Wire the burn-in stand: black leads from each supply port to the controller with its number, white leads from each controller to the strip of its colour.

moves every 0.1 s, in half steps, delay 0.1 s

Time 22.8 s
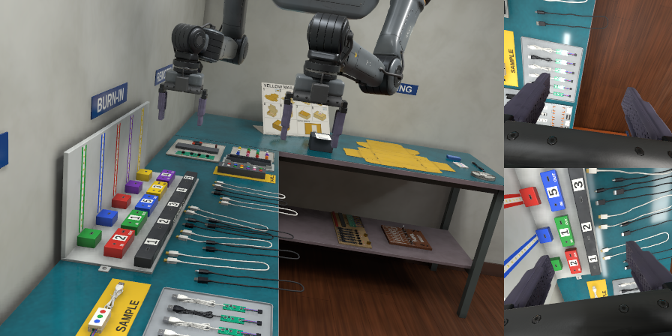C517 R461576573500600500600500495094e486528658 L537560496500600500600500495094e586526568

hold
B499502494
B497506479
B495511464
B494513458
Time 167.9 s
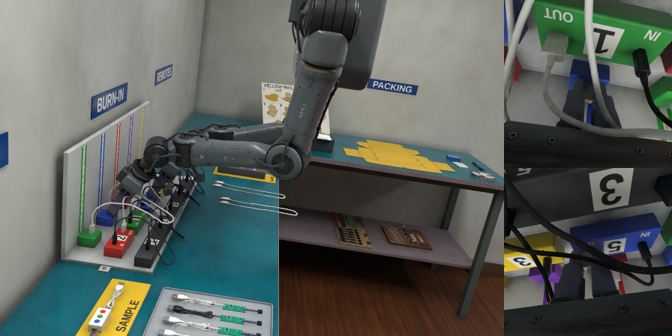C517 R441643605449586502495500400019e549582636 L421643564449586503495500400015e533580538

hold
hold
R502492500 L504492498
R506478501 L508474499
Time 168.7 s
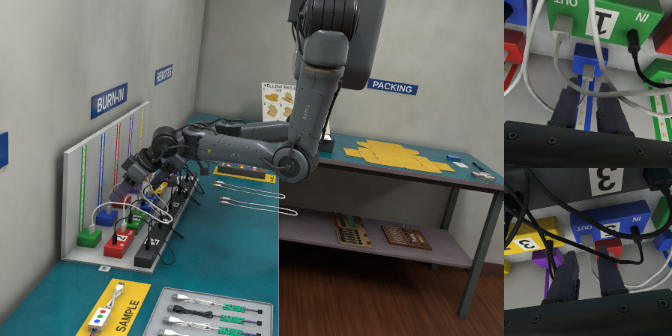C517 R443633605441581502498500400027e554582641 L424631564441581503495500400027e540581535

R552436518513474544500 L577440518487514545500
R566458527535458546500 L592472526463530544500
R575480532558446540500 L602494529438546538500
R581500537577440528500 L603504531417556523500
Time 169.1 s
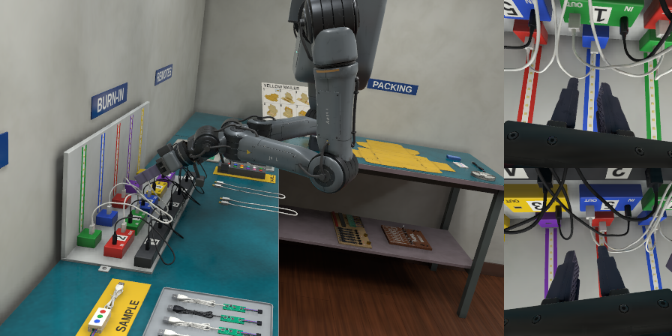C517 R455619608419559495517515403027e571577660 L441619567419559503485485402027e561580524

R579512535589442517500 L603510531406558512500
R579520531593444514500 L601516531403558508500
R582526525593446512500 L602524525401558506500
R582530519593446510500 L601532519401556504500
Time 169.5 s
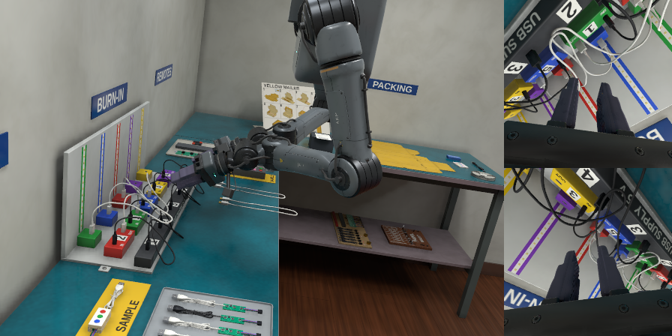C517 R473621616414550491546571447027e577568679 L464620574414550504455427448027e570577513

R581534511593446510500 L597540512401556504500
R580538506593446510500 L596548508401556504500
R580538502593446510500 L594554506401556504500
R582538503593446510500 L590556504403556504500
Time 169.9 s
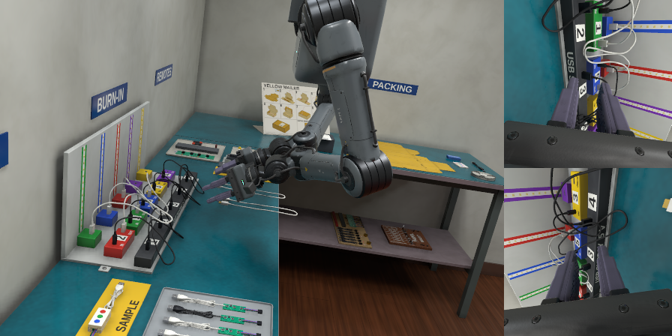C517 R491628618414550491546584527027e581563685 L486629577413550504454418533027e574575509

R578536502593446510500 L586554503401556502500
R570534501593448510500e503502494 L580550502401556502500
R556528502582454509500 L564540503415550503500e518494516
R536518500562464507500 L542528500438538501500
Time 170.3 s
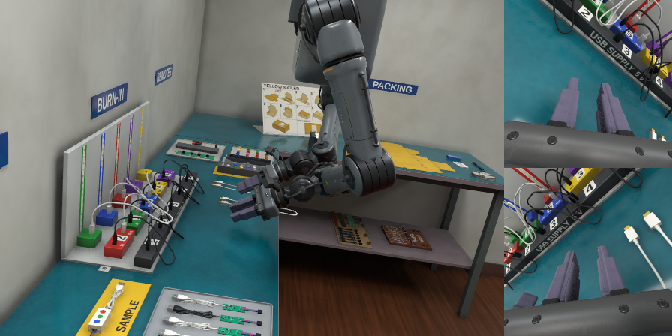C517 R509636619414550492516542589027e583562685 L506641577414550504485468594027e575574510

R518510500538478504500 L524516501462522500500
R506504501 L504504500484508500500
R500500500502498500500 L498500502496502500500
hold
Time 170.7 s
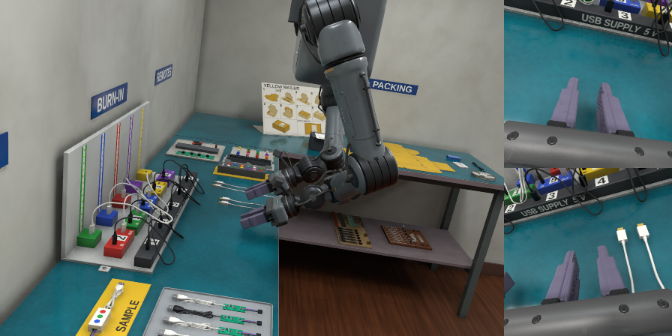C517 R514639619414550492498512599027e583563684 L512645577413550504504500600027e578574512

hold
hold
hold
B500493500
B500481500
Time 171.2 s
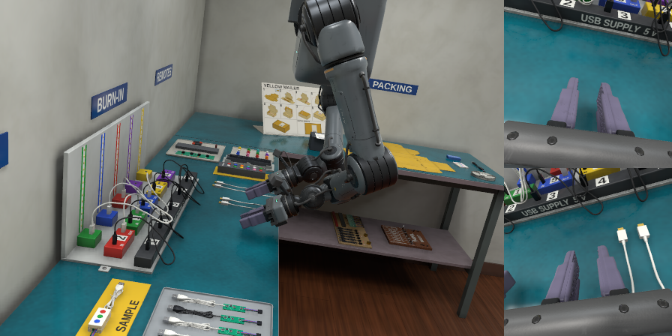C517 R514639619414550492497512599027e583563685 L512645578414550504504500600027e577574512

B500467500
R499500510502500500500 L501500510 B500455500
R499500506 B500446501
B500442501
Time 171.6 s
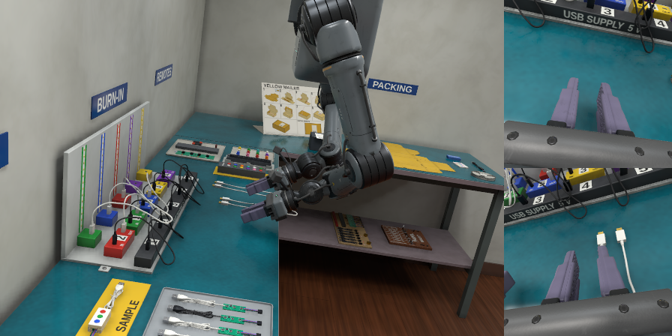C517 R515639631414550492498512599027e583563697 L513645590414550504504500600027e578574525

B500441500
B500443500
B500449501
R500500498 B500458501
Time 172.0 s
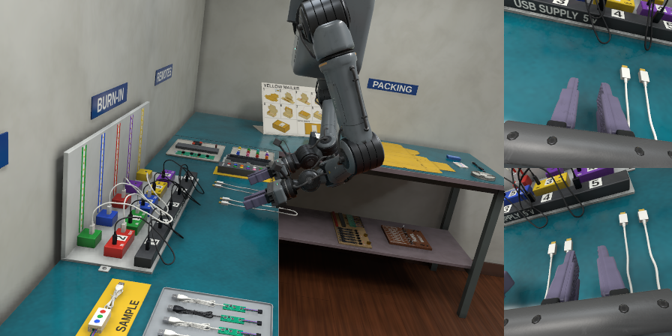C517 R516639658414550492497512599027e584563724 L514645617414550504504500600027e579574551

B500470500
B500483500
hold
hold
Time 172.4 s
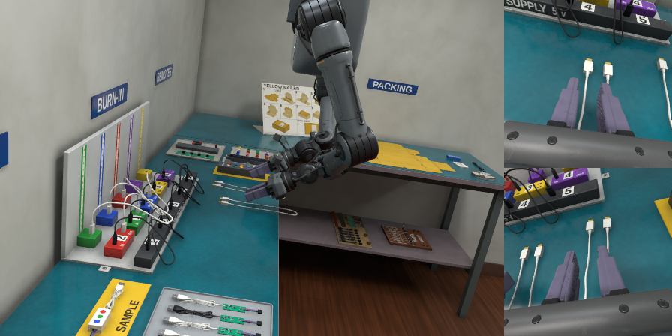C517 R516639673414550492497512599027e585563738 L515645632414550503504500600027e580574566

hold
hold
hold
hold
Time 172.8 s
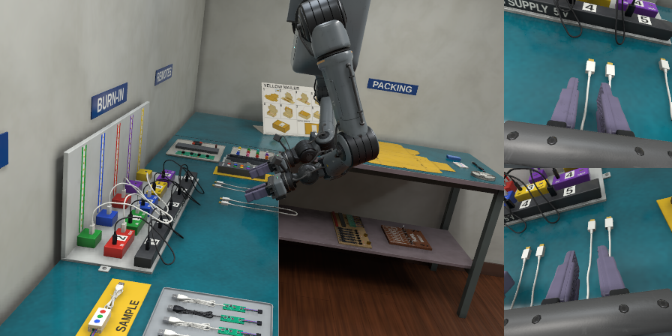C517 R516639672414550492497512599027e585563738 L515645631414550503504500600027e580574566

hold
L474500501
L447502504
L437506505
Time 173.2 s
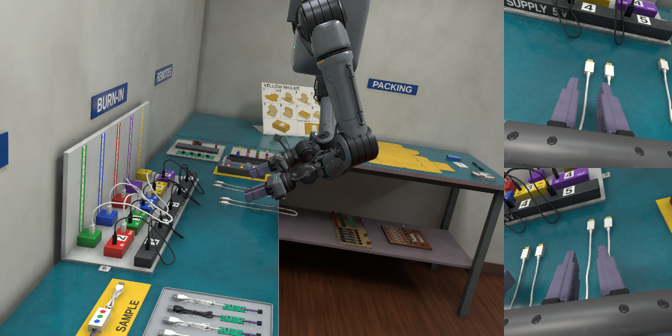C517 R517639672414550492497512599027e585563738 L513645631414550503504500600027e579574566

L441510504
L455522503
L468532501
L482530500
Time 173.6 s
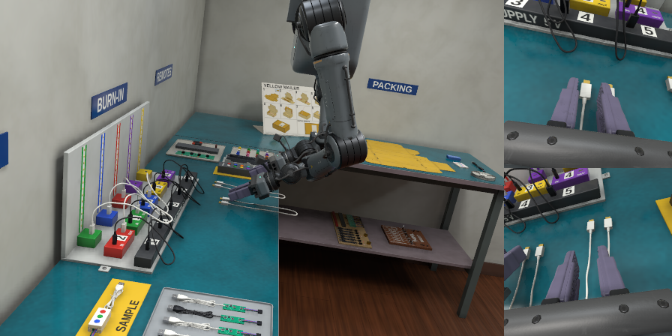C517 R516639672414550492497512599027e585563738 L500648632414550503504500600027e573577568

L492520499
L498510500
hold
hold
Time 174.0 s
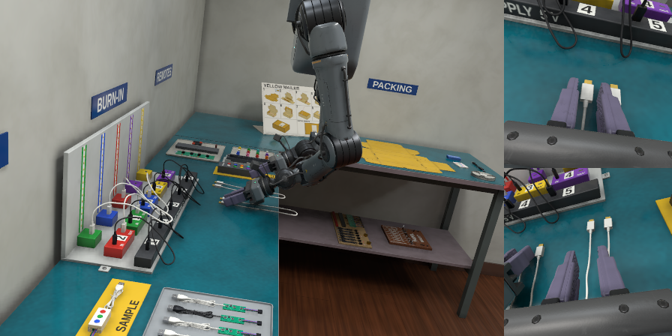C517 R516639672414550492497512599027e585563738 L497652632413550503504500600027e571578570

L500502500500502500473
hold
hold
hold
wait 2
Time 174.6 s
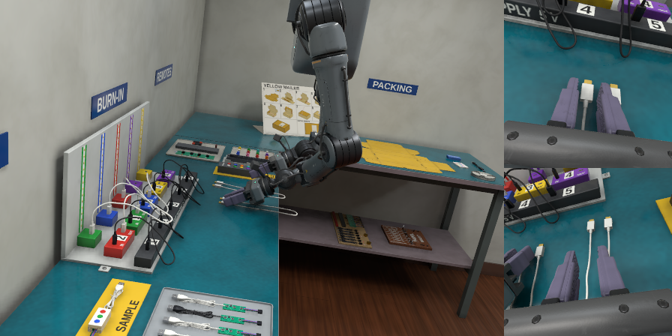C517 R516639672414550492497512599027e585563738 L497652632413550504505500600027e571578569

hold
hold
hold
hold
R500502482502502500500 L502486498
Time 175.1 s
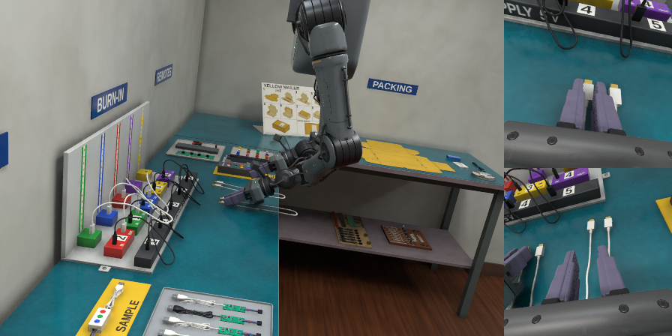C517 R516639672414550492497512599027e585563738 L497652632413550504505500600015e571578569

R498508458506504501500 L505472488
R498514421508504501500 L509470449500508500500
R497518397508504501500 L513478415500516500500
R496518391508506499500 L512486403500520500500
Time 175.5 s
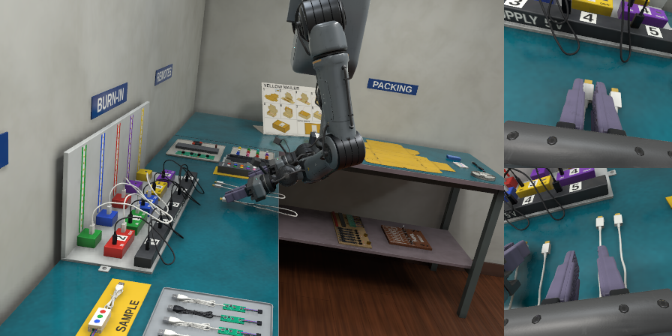C517 R516640664413550495499508600027e586567728 L498648628414550506507500600015e572576561

R498516405508506499500 L509494416500520500500
R499512438508504499500 L506498444500518500500
R498508464508502499500 L505498468500514500500
R499504486504502500500 L503498486502508502500
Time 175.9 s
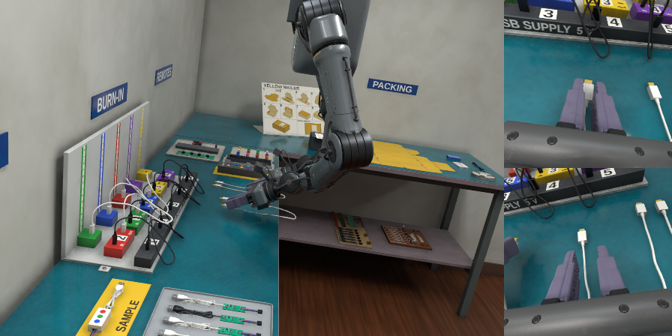C517 R515644643413550502503502600027e587573704 L500646609416551518521500598015e569569537

R500500496 L500500496
L500502502500500500500
hold
hold
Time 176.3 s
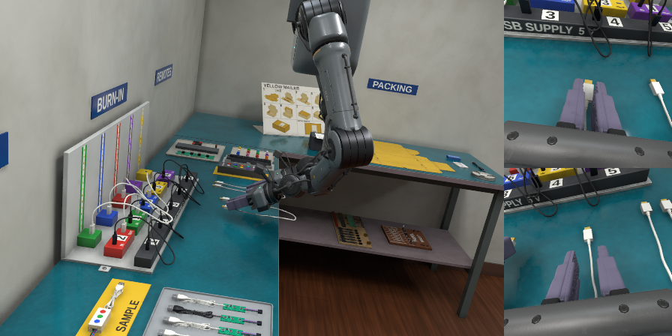C517 R515644641413550503504500600027e587573700 L501645608416550522525500597015e568568533

R474502501
R447506502
R433508503
R440512500
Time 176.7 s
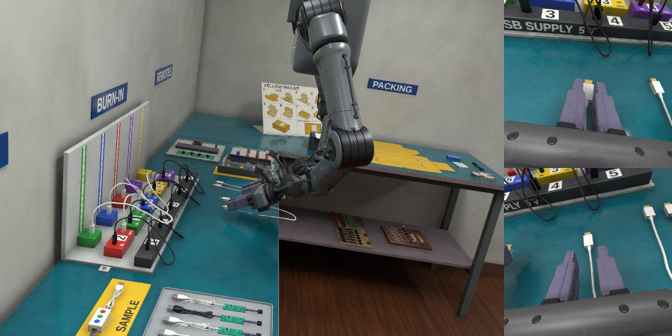C517 R509645641413550504504500600027e584575701 L501646608416550522525500597015e568568533

R456524501
R468532501
R482528500
R490520499
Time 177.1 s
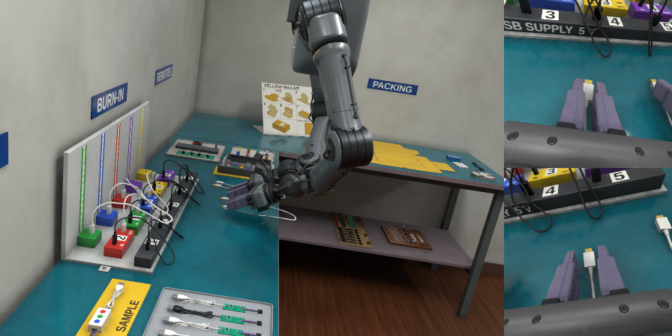C517 R499650641413550503504500600027e578577699 L501645608416550522525500597015e568568533

hold
hold
R500504500500500498473
hold
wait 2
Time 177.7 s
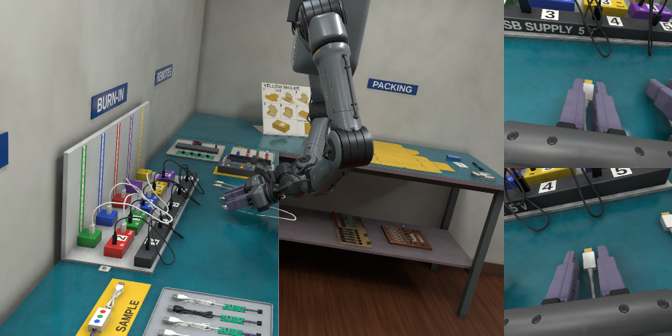C517 R497652641413550503504500600027e577578698 L501646608416550522525500597015e568568533

hold
hold
hold
hold
hold
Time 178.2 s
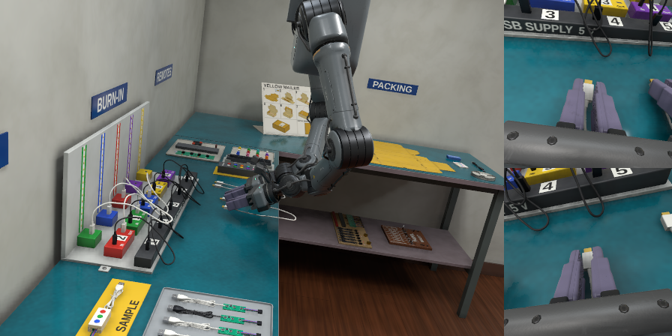C517 R498652641413550503504500600015e577578697 L501646608416550522525500597015e568568533

hold
R500488502 L500486500
R500470504498500500500 L500468502502498498500
R502442504484508500500 L499444506521488494500
R501422506466520500500 L497424508541476490500
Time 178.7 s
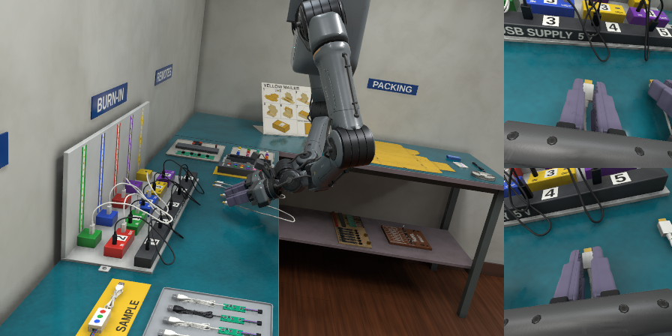C517 R497647642414550503505502600015e578577700 L501641608416550521523497597015e568567532

R499414508443534502500e529486525 L489420511564462485500e514484483
R493414509425544504500e530484519 L474426517585450481500e511492495
R478420516419548503500e526486517 L453440525591444479500e507506513
R459432526417550503500 L438458532593444478500
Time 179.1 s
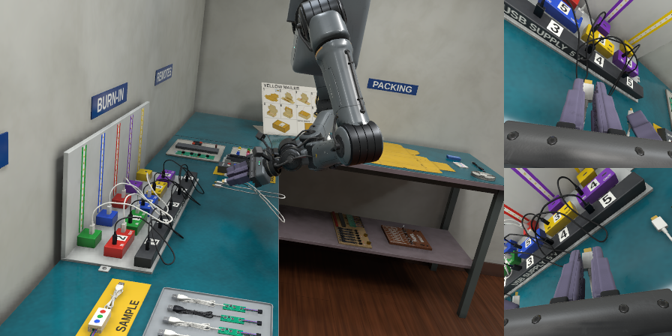C517 R496628643414551503531547583015e584574706 L497624611416550522489445583015e571563529

R440454534415550503500 L428476537593444478500
R428472539415550503500 L424490536593444478500
R423486540415548503500 L422494536595446478500
R423494540415548503500 L424494534595446476500
